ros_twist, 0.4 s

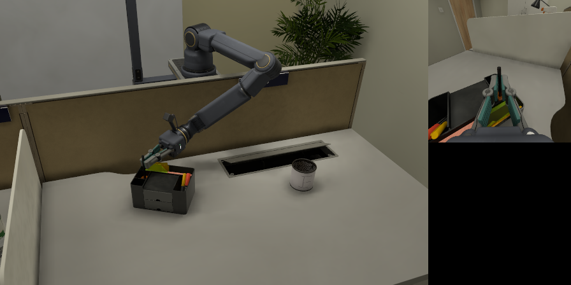R 463 -273 123, 50 -85 -17, -86 -50 0, 6. Camera 1469 -409 812, -80 28 -53, 32 95 1

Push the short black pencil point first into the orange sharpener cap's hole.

twist: {linear: {x: -0.001, y: 0.000, z: -0.010}, angular: {x: 0.00, y: 0.00, z: 0.00}}
gripper: {position: 0.003}
